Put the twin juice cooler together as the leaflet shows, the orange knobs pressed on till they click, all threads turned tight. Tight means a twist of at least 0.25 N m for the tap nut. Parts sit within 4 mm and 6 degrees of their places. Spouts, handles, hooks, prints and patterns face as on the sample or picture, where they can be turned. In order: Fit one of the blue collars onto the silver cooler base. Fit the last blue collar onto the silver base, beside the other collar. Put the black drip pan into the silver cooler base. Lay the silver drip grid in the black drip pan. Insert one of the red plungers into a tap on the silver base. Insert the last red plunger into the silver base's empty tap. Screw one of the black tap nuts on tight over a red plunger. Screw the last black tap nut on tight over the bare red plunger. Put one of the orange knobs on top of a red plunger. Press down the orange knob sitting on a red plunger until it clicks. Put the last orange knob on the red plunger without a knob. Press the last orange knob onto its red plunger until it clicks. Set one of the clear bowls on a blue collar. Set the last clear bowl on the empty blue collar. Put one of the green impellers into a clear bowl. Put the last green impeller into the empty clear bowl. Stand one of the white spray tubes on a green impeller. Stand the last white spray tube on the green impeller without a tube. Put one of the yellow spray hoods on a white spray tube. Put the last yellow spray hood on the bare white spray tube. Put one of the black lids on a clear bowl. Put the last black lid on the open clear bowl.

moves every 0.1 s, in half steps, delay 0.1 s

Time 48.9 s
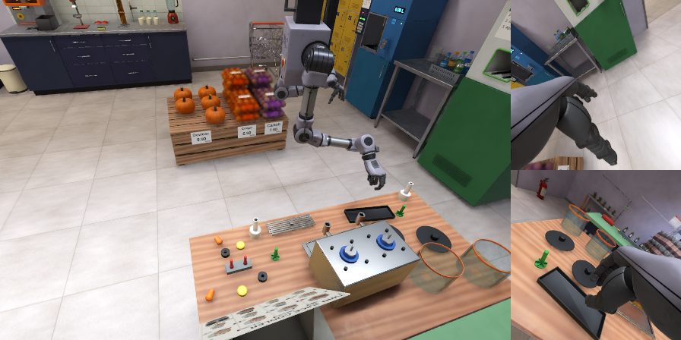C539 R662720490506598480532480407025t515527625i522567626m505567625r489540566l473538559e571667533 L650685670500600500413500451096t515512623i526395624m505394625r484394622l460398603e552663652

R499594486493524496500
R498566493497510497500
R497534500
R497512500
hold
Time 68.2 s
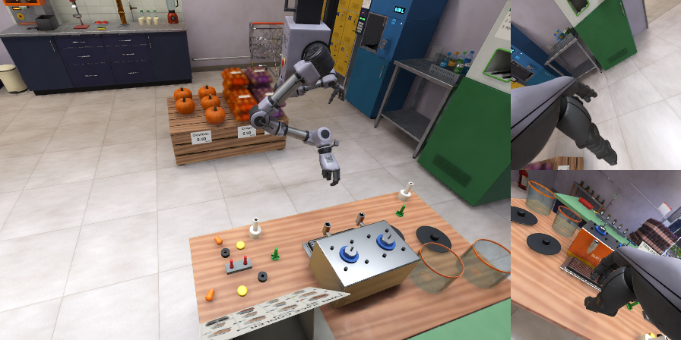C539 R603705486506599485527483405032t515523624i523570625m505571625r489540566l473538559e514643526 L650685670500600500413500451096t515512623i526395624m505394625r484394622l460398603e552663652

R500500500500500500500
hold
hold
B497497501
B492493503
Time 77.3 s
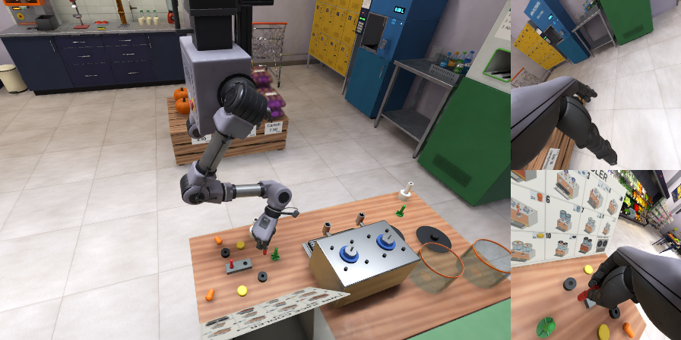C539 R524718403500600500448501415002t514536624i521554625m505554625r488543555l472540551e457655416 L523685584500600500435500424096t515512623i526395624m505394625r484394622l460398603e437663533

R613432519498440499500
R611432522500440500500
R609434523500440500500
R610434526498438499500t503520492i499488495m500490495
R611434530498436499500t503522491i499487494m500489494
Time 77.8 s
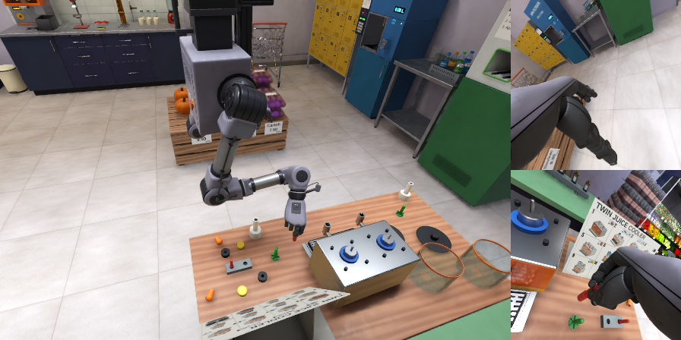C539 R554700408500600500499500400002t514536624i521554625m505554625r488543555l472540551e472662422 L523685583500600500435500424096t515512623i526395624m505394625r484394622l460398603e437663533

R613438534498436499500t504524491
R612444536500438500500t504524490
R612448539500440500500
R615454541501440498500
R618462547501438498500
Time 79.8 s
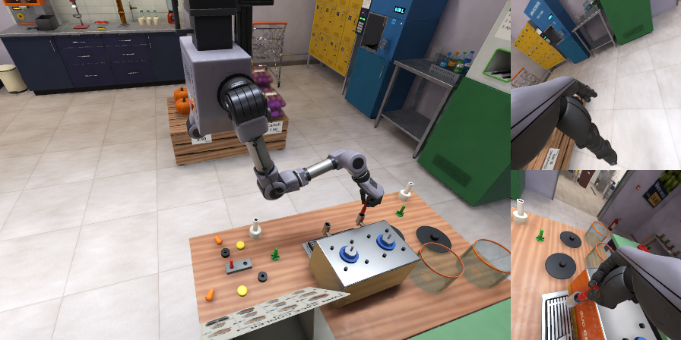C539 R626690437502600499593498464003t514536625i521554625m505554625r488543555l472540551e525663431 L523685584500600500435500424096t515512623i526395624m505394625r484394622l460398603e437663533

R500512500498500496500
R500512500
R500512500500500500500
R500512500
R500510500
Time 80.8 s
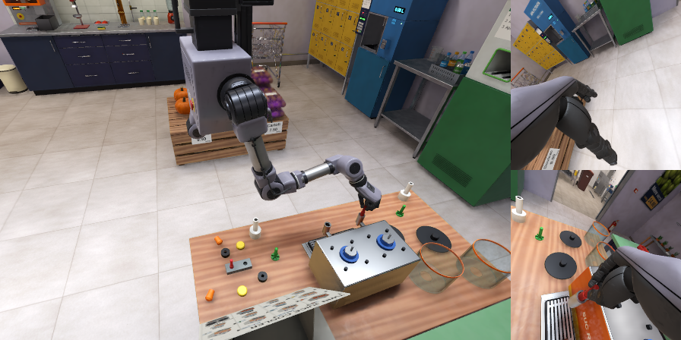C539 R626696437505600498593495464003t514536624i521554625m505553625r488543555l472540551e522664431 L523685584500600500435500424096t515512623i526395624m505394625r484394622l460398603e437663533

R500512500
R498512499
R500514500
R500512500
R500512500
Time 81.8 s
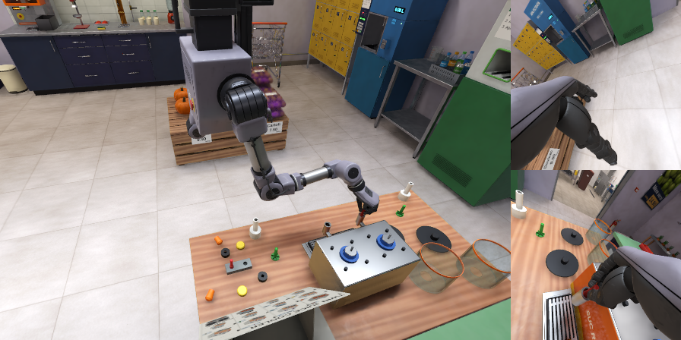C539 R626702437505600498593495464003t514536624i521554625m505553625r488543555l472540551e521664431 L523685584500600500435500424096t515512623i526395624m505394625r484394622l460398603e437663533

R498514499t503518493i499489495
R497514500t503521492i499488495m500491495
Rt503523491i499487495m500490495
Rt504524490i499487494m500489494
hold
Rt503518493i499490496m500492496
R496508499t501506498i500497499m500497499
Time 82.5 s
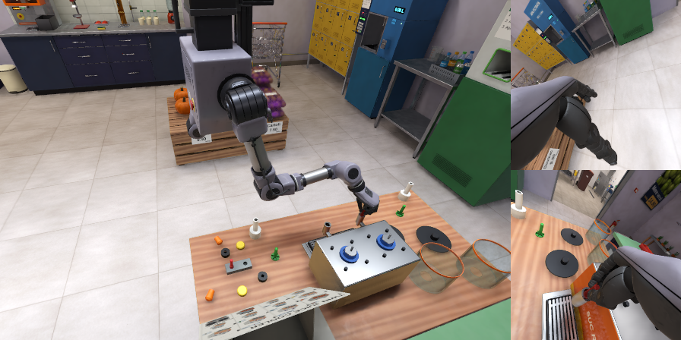C539 R627702437505600498593495464002t514536624i521553625m505553624r488543555l472540551e521664431 L523685583500600500435500424096t515512623i526395624m505394625r484394622l460398603e437663533

R496504499t500499500i500501500m500501500
R497504500
Ri500501500m500501500
Rt500499500i500501500m500501500
Rt500497500i500503500m500503500
Rt500493500i501509500m500510500r500499503l500499502
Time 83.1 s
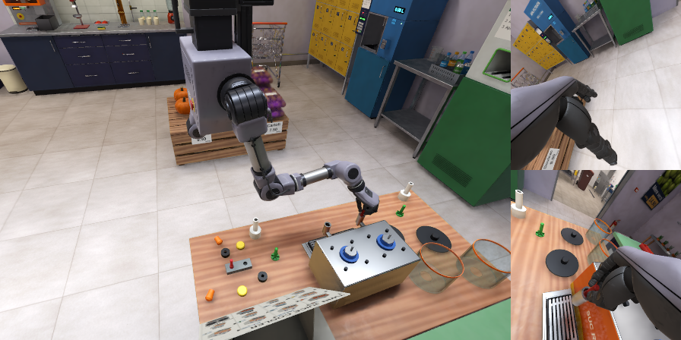C539 R626702436505600498593495464007t514533624i521556625m505555624r488543555l472540551e521664431 L523685584500600500435500424096t515512623i526395624m505394625r484394622l460398603e437663533

Ri501510500m500511500r500499505l501498505
Rt500498500i501507500m500507501r500499505l501497506
R500494500r500499505l500499505
R500470500t501498500i500503500m500503500r500499505l500500504
R496446499500496500500t501495500i501506500m500506500r500499504
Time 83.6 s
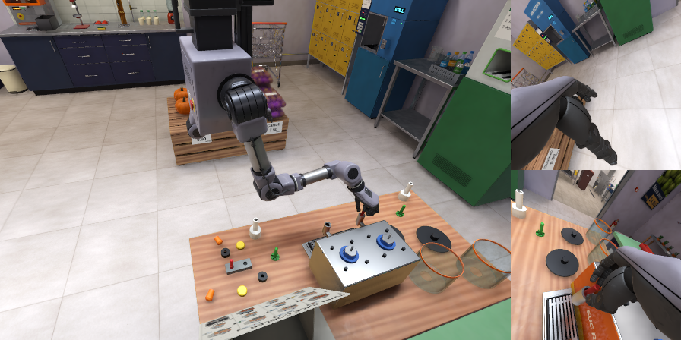C539 R626702436504600498593495464021t514529624i522565625m505565625r488542562l473537557e521664431 L523685584500600500435500424096t515512623i526395624m505394625r484394622l460398603e437663533

R476442495500478500500m500505500r500499503
R450454491499458502500r500499502
R430474487500444503500
R424490487502438501500
R418500485502434501500
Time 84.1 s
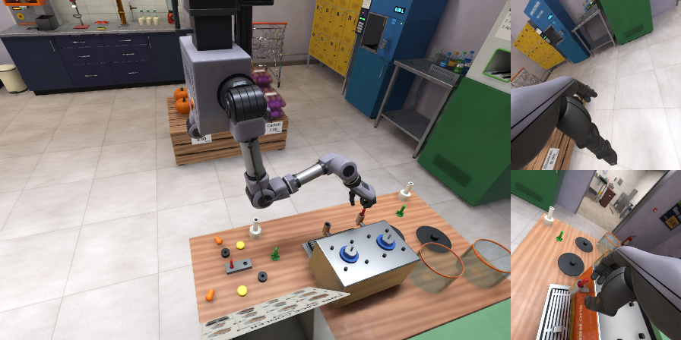C539 R615691435504600500600496495032t515524624i523571625m505570625r489540566l473538559e514666422 L523685584500600500435500424096t515512623i526395624m505394625r484394622l460398603e437663533

R415506482499434502500
R411510478499434502500
R408516478500434503500
R405520476502434504500
R405522476503434503500
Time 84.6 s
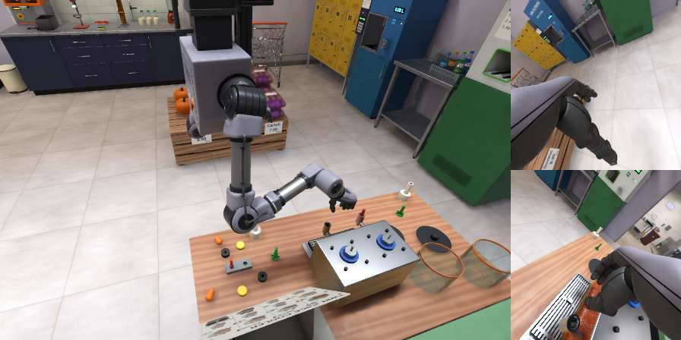C539 R592693430504600500586497551032t515524624i523571625m505570625r489540566l473538559e497659390 L523685583500600500435500424096t515512623i526395624m505394625r484394622l460398603e437663533

R402526473502434501500
R399530470502434501500
R399532470500434503500
R400532469500434503500
R400534469500436503500
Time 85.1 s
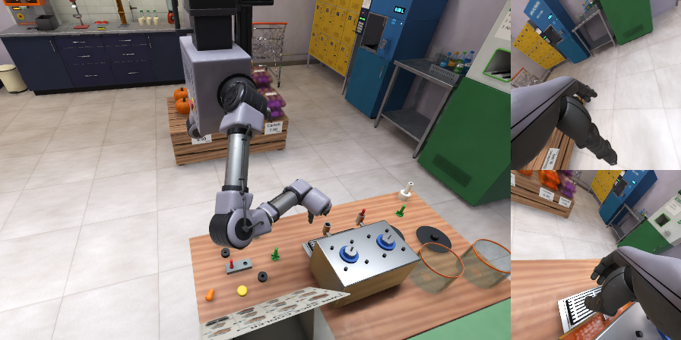C539 R566700423502600501542498591032t515524624i523571625m505570625r489540566l473538559e494631356 L523685583500600500435500424096t515512623i526395624m505394625r484394622l460398603e437663533

R397536466500434503500
R398538465499436502500
R398536465499436502500
R395536465499434502500
R395536465499434502500
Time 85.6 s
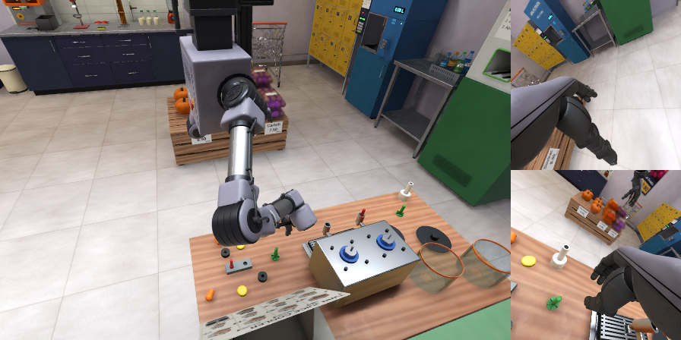C539 R539709415501600501484499599032t515524624i523571625m505570625r489540566l473538559e498614346 L523685584500600500435500424096t515512623i526395624m505394625r484394622l460398603e437663533

R395536465499436502500
R397534463499436502500
R400532463499434502500
R398530465497434500500
R397528466497434500500
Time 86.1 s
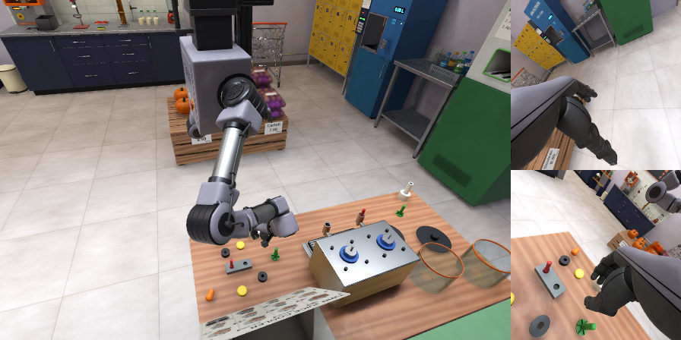C539 R513717406500600502432499573032t515524624i523571625m505570625r489540566l473538559e482619351 L523685583500600500435500424096t515512623i526395624m505394625r484394622l460398603e437663533

R400526466497434500500
R407528467497438500500
R414534471497444500500
R440540480496462502500
R469542489496480502500
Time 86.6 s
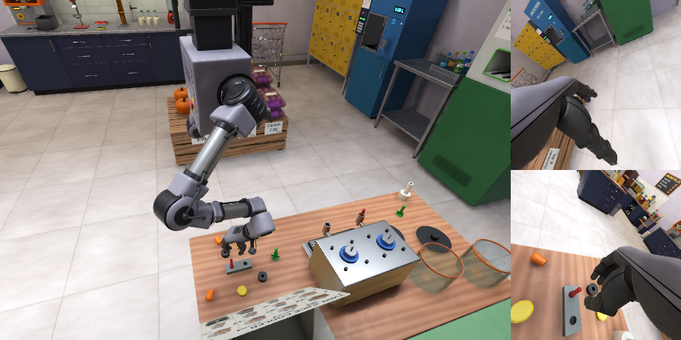C539 R489725398500600502404500528032t515524624i523571625m505570625r489540566l473538559e456628369 L523685584500600500435500424096t515512623i526395624m505394625r484394622l460398603e437663533

R494528495
hold
R498502499
R498502499
R500504500t500502500m500498500
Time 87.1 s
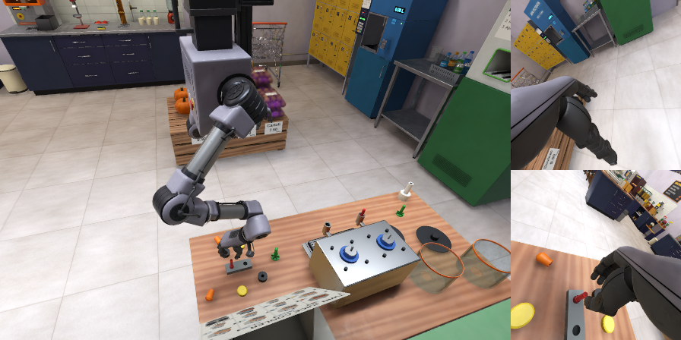C539 R487730397500600500403500523032t515524624i523571625m505570625r489540566l473538559e451633377 L523685583500600500435500424096t515512623i526395624m505394625r484394622l460398603e437663533

R500516500t500505500i500496500m500495500
R500530503
R499538504t500504500m500495500
R499538502t500504500i500496500m500495500
R500534500m500495500
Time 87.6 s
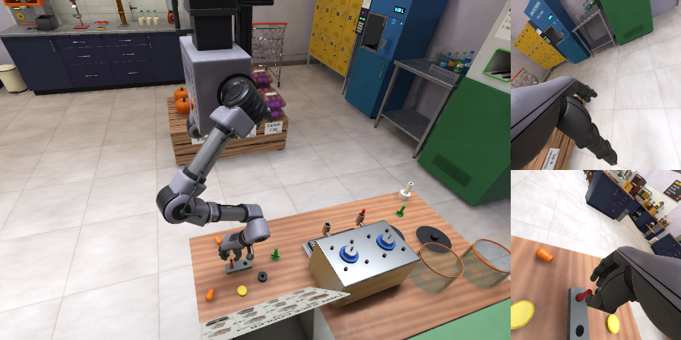C539 R486736398500600500403500523022t516529624i522567625m505565625r489540566l473538559e452637381 L523685584500600500435500424096t515512623i526395624m505394625r484394622l460398603e437663533

R500524500t499503500i500496500m500495500
R500516500t499503500i500496500m500495500
R500510500t500504500i500496500m500495500
Rt500504500i500496500m500495500
Rt500504500i500496500m500495500
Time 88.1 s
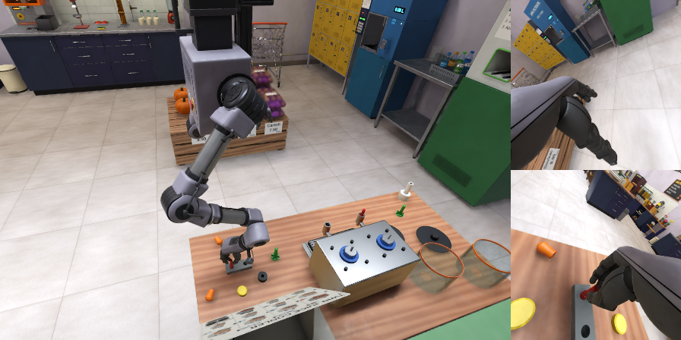C539 R486741398500600500403500523011t515534624i522561625m505557625r489540566l473538559e453640385 L523685584500600500435500424096t515512623i526395624m505394625r484394622l460398603e437663533

R500500500t500499500i500496500m500497500
Ri500496500m500500499
Ri500496500
Ri500496500
Ri500495500
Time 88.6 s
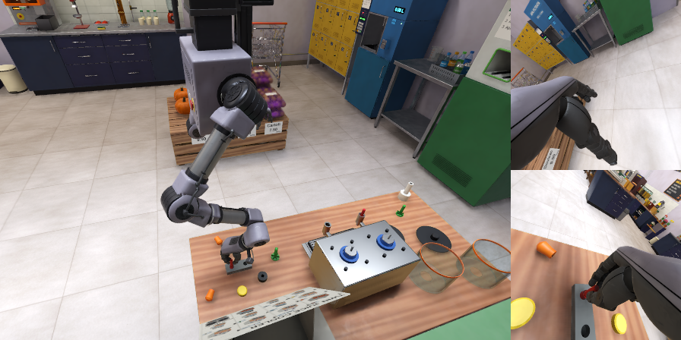C539 R486741398500600500403500523008t515533624i521556625m505556625r489540566l473538559e453641385 L523685584500600500435500424096t515512623i526395624m505394625r484394622l460398603e437663533

Rt500502500i500498500
Rt501509498i500498499m500497499r500500499l500500499
Rt501514496i500497498m500495498r500500497l500500497
Ri500496498
Rt501513496i499493497m500494497r500500497
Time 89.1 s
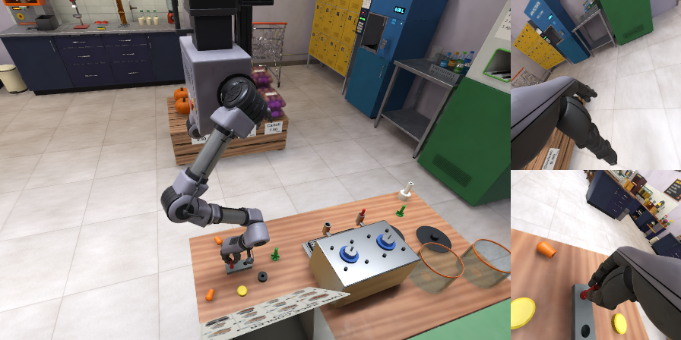C539 R486741398500600500403500523004t515536624i521555625m505555625r489540564l473538557e453641385 L523685584500600500435500424096t515512623i526395624m505394625r484394622l460398603e437663533

Rt502514495i499491496m500493496r500500497l500500498
Rt502515494m500492496l500500498
Rt502516494i499490496r500500497l500500498
R500496500r500501497l500501498
R500476500l500501498
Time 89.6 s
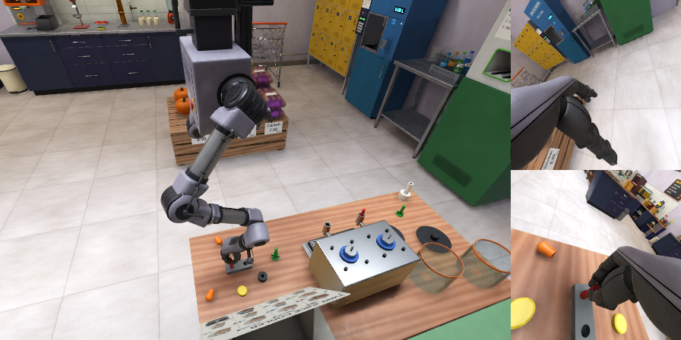C539 R487741398500600500403500523003t515536624i521554625m505554624r489540560l473538554e453641385 L523685584500600500435500424096t515512623i526395624m505394625r484394622l460398603e437663533

R503454500r500501497l500501498
R513440503500502500500
R532438509500508500500t502517494m500492496r500501498l500501498
R566440518500516500500t502519493i499489496m500491496
R597444526500522500500t502522491i499488495m500489495r500501499l500501499
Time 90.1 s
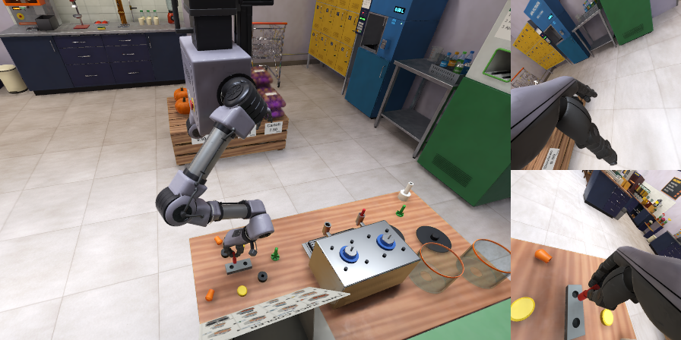C539 R491728399500600499404500527003t515536624i521554625m505554624r488542556l472539551e453635377 L523685584500600500435500424096t515512623i526395624m505394625r484394622l460398603e437663533

R614446530502526501500t503523491i499487495
R616444531502526501500
R614442527501526498500m500489494
R614440527501526498500
R611442525502524501500
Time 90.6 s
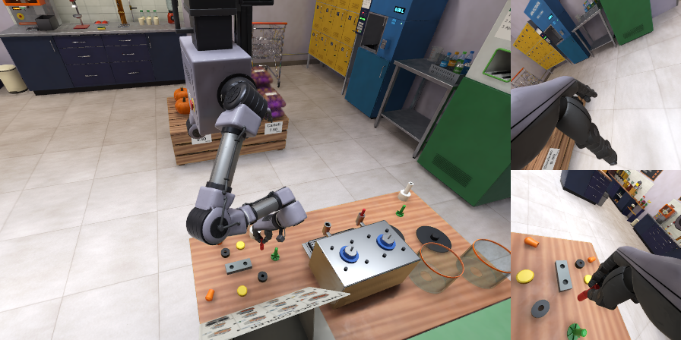C539 R520713407501600499412501547002t515537624i521554625m505554625r488543556l472540551e478634361 L523685584500600500435500424096t515512623i526395624m505394625r484394622l460398603e437663533

R614442527502524501500
R615442526501526498500
R614444525501526498500
R614446525501528498500
R614450527501528498500
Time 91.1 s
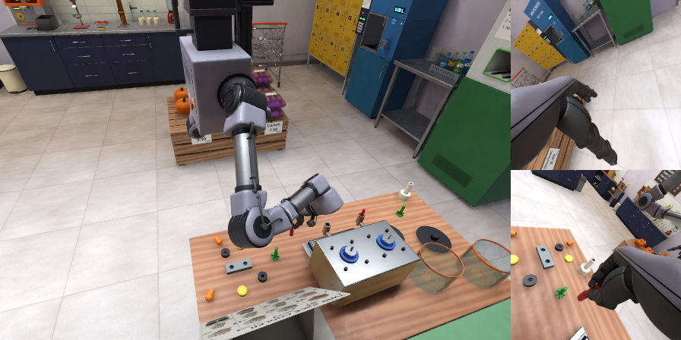C539 R550698413500600499425500566002t515537624i521554625m505554625r488543556l472540551e506629354 L523685583500600500435500424096t515512623i526395624m505394625r484394622l460398603e437663533

R617454527500530500500
R614460527500530500500t502520492i499488495m500490495
R608468528501530498500t502522491i499487494m500489494
R600480526501530498500
R563506515500520500500
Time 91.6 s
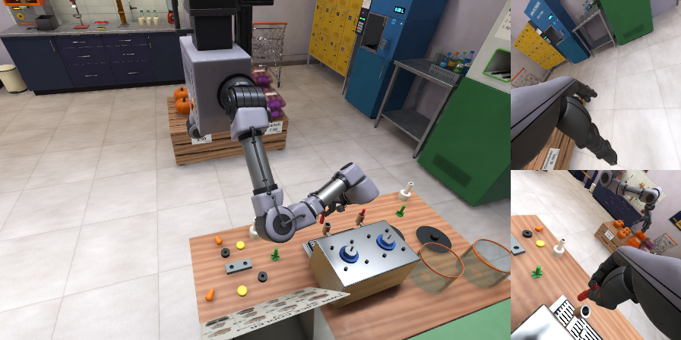C539 R579687420500600500446500584002t515536624i521553625m505554625r488543556l472540551e522638365 L523685584500600500435500424096t515512623i526395624m505394625r484394622l460398603e437663532

R530526508
R506524502498502499500
R500510500t502515495i499491497m500492496
hold
Ri499491496
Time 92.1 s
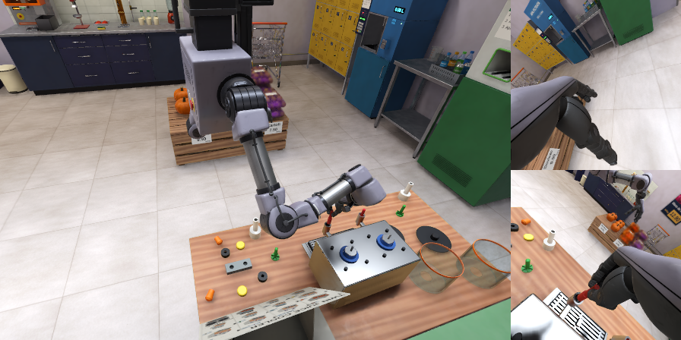C539 R585690422500600500452500587003t515536624i521554625m505554625r488543556l472540551e526645374 L523685584500600500435500424096t515512623i526395624m505394625r484394622l460398603e437663533

hold
R500504497506500502500
R503508497512500505500
R503510497
R501510498
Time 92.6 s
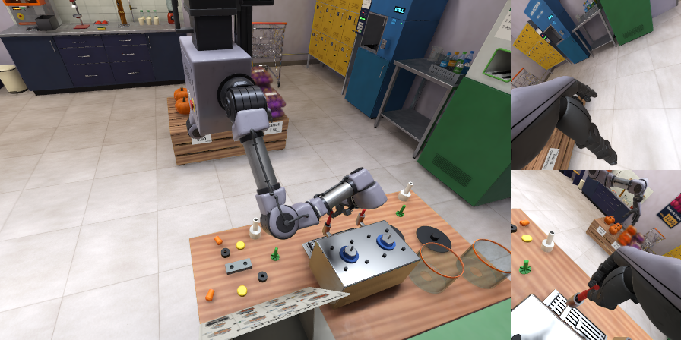C539 R585691422498600505451495587003t515536624i521553625m505554625r488543556l472540551e526644373 L523685583500600500435500424096t515512623i526395624m505394625r484394622l460398603e437663533

R499510502
R500512500
R500512500
R500510500
R500510500
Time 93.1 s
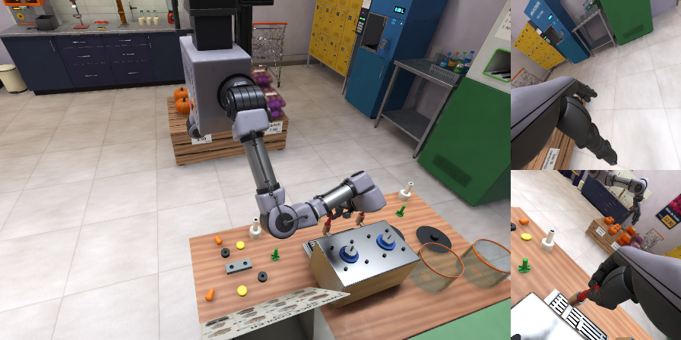C539 R585694422498600505451495587003t515536624i521553625m505554625r488543556l472540551e525645374 L523685584500600500435500424096t515512623i526395624m505394625r484394622l460398603e437663533

R500510500
R500512500
R500512500
R500512500
R500512500
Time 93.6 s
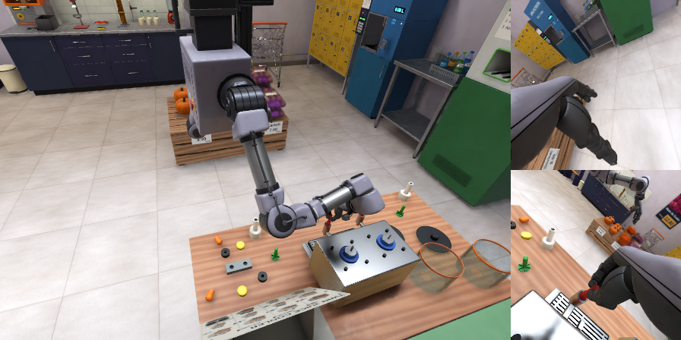C539 R586697422498600505452495587003t515536624i521553625m505554625r488543556l472540551e525647376 L523685584500600500435500424096t515512623i526395624m505394625r484394622l460398603e437663533

R500512500
R500512500
R500512500
R500510500
R500510500
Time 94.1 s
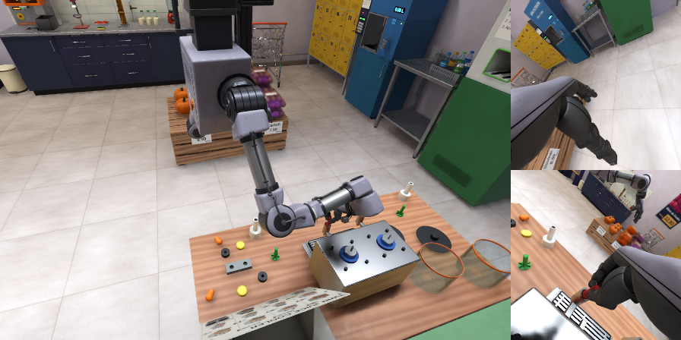C539 R586700422498600505452495587003t515536624i521553625m505554625r488543556l472540551e525648378 L523685584500600500435500424096t515512623i526395624m505394625r484394622l460398603e437663533

R500512500
R500512500
R500512500
R500512500
R500512500
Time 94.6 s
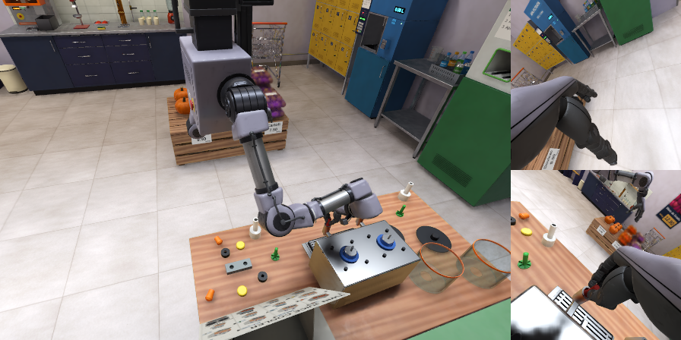C539 R586702422498600505452494587003t515536624i521553625m505554624r488543556l472540551e524649380 L523685584500600500435500424096t515512623i526395624m505394625r484394622l460398603e437663533

Rt502518493i499490496m500491495
R498510499500500500500t503521492i499489496m500490495
Rt503523491i499488495m500489494
hold
Rt502517494i499490496m500491496
R498506499t501506498i500497499m500497499
R498504499t500499500i500501500m500501500
hold
R498504499t500499500i500501500m500501500
Ri500501500m500501500
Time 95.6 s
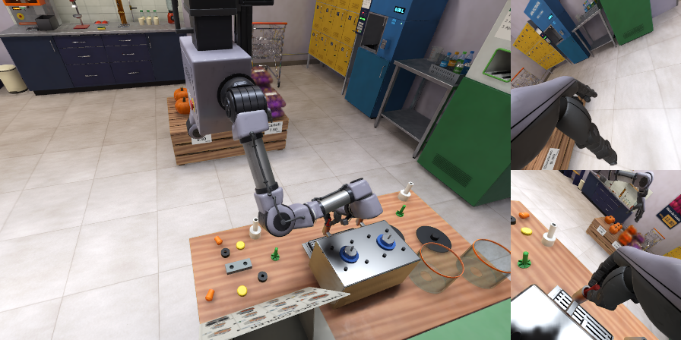C539 R586703422498600505451494587005t515535624i521555625m505555624r488543556l472540551e524650380 L523685584500600500435500424096t515512623i526395624m505394625r484394622l460398603e437663533

Rt500497500i500503500m500503500
Rt500494500i501509500m500508500r500499503l500499502
Rt500494500i501510500m500510501r500498506l501498505
Rt500497500i501507500m500507501r500497507l501498506
R500496500i500502500m500502501r500498506l500498505
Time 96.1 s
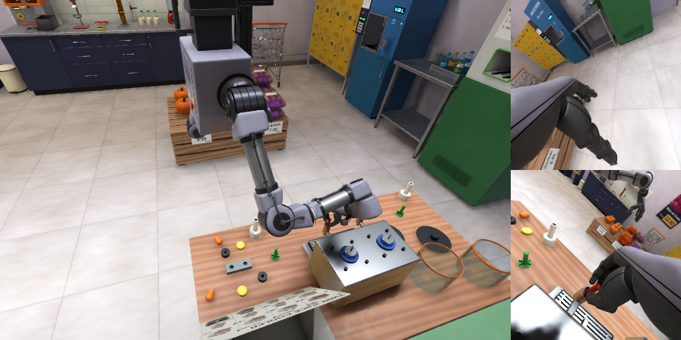C539 R586703422498600505451495587018t515530624i522563625m505562624r488542558l473539553e524650380 L523685584500600500435500424096t515512623i526395624m505394625r484394622l460398603e437663533

R499472502t500497500i500503500m500503500r500500505l500500504
R494450498t500493500i501506500m500506500
R473454485500504500500t500490500i501509500m500510500l500500502
R445476471500508500500t500488500i501511500m500511500r500500501
R414508462498512499500t500488500i501511500m500511500
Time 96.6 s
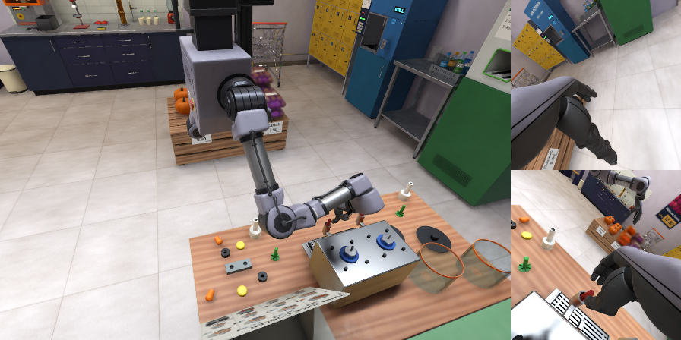C539 R584695421499600505452495588032t515523624i523571625m505570625r489540566l473538559e523644372 L523685584500600500435500424096t515512623i526395624m505394625r484394622l460398603e437663533

R396534458497512500500t500490500i501510500m500510500
R391552458497512500500
R392562459498512499500
R395568459500514500500
R399572458500514500500
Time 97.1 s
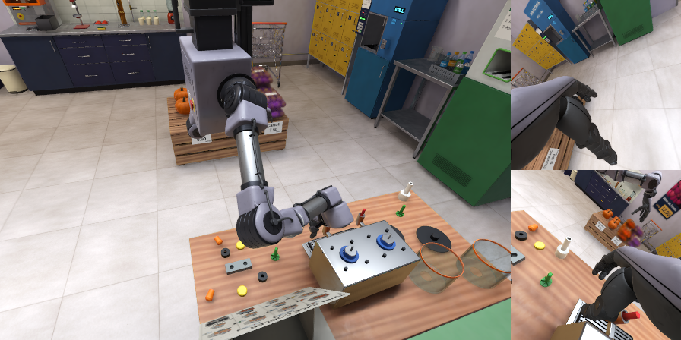C539 R559704410500600502462498592058t515510624i524584625m505584625r489540566l473537560e510620350 L523685584500600500435500424096t515512623i526395624m505394625r484394622l460398603e437663533

R406574456497516500500
R406576453497516500500
R410576451498518499500
R414578447498520499500
R424576447497520500500
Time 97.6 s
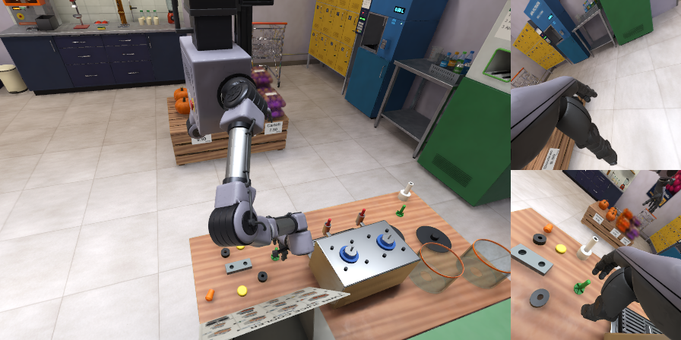C539 R533724398500600501476499597059t515510624i524584625m505584625r489540566l473537560e493617348 L523685584500600500435500424096t515512623i526395624m505394625r484394622l460398603e437663533

R436574452497516500500
R458566469499510502500
R482550487500504500500
R498530499500502500500
hold
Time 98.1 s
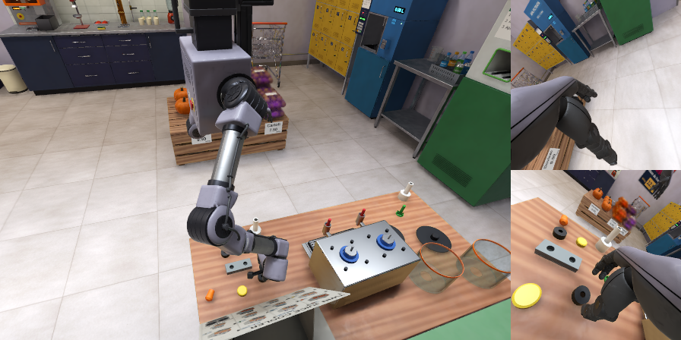C539 R519741388500600500488500599059t515510624i524584625m505584625r489540566l473537560e481627355 L523685584500600500435500424096t515512623i526395624m505394625r484394622l460398603e437663533

hold
hold
R499514502t500503500i500498500m500498500
R499530502t500506500i499495500m500495500
R499540504
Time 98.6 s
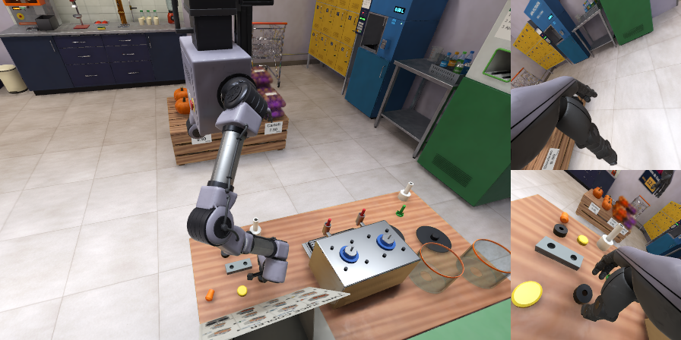C539 R519744388500600500488500599058t515510624i524584625m505584625r489540566l473537560e480629357 L523685583500600500435500424096t515512623i526395624m505394625r484394622l460398603e437663533

R500538503t500505500i500495500m500495500
R500532500t500504500i500495500m500495500
R500524500i500495500m500495500
R500514500t500503500i500495500m500495500
R500510500t500503500i500496500m500495500
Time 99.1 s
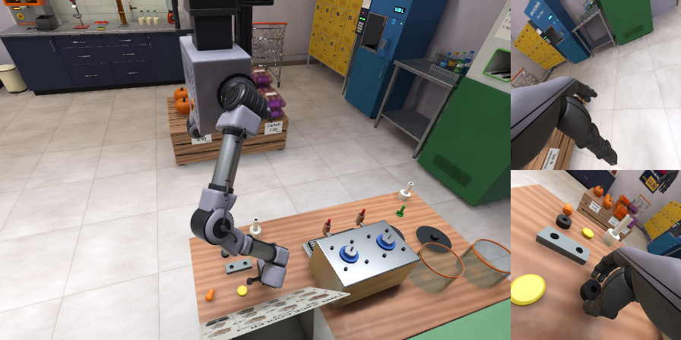C539 R519752389500600500488500599043t515517624i523576625m505576625r489540566l473537560e480638364 L523685584500600500435500424096t515512623i526395624m505394625r484394622l460398603e437663533

Rt500504500i500496500m500495500
R500502500i500496500m500495500
Rt500500501i500496500m500495500
Rt500499500i500496500m500501500
Rt501509499m500497499
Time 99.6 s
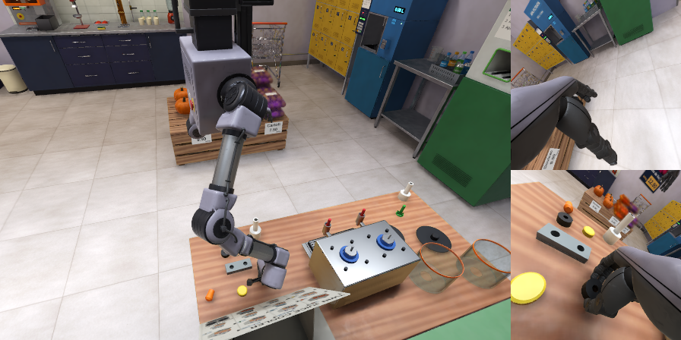C539 R519754389500600500488500599035t515519624i523570625m505570626r489540566l473537560e480639365 L523685584500600500435500424096t515512623i526395624m505394625r484394622l460398603e437663533

Rt502527493i499491498m500490496r500500497l500500498
Rt504539486i499484495m500482493
Rt503530490i499486495m500485494r500500497l500500497
R500498500t503530490i499484495m500483493r500500497
R502476501t503529491r500500497l500500498
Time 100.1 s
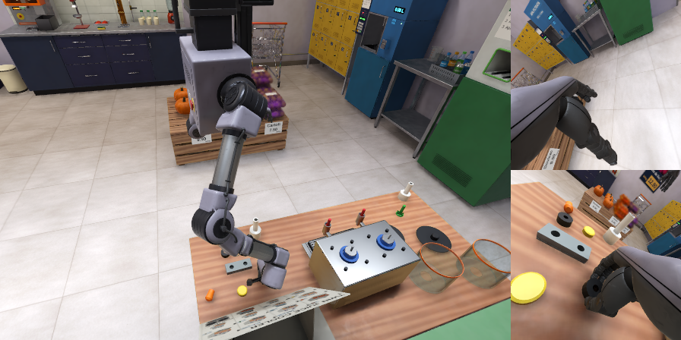C539 R519754389500600500488500599031t515523624i522569625m505570625r489540563l473537558e480639365 L523685584500600500435500424096t515512623i526395624m505394625r484394622l460398603e437663533

R506452505499500502500m500483494l500500498
R521434518r500500497l500500498
R538424536t504532489i499484495m500482493l500500498
R553418551501498498500t504536486i499481494m500480492r500501497l500501498
R564414561t505538485i498480494m500479492l500501498
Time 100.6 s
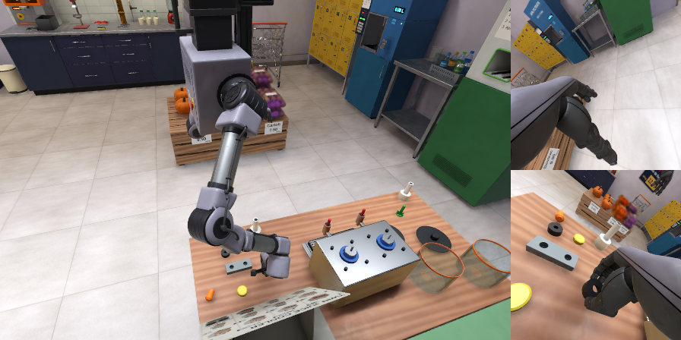C539 R523741393500600499488501599031t515523624i522569625m505569625r489540559l473537554e480630357 L523685584500600500435500424096t515512623i526395624m505394625r484394622l460398603e437663533

R570414563500498500500t505542482i498478493m500477490r500501498l500501498
R573414566r500501499
R577416564500498500500r500501499l500501499
R578422562r500501499l500501499
R584424565503498500500
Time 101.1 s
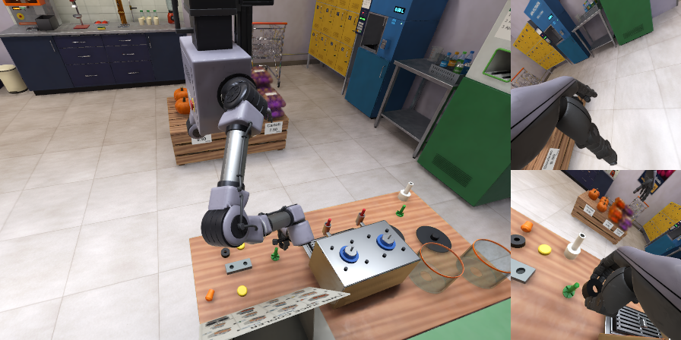C539 R541719409500600499486501599031t514523624i522568625m505569625r488542556l473539552e491624351 L523685584500600500435500424096t515512623i526395624m505394625r484394622l460398603e437663533

R585428563503498500500
R591430563
R596436560500498500500
R600442555
R603448552
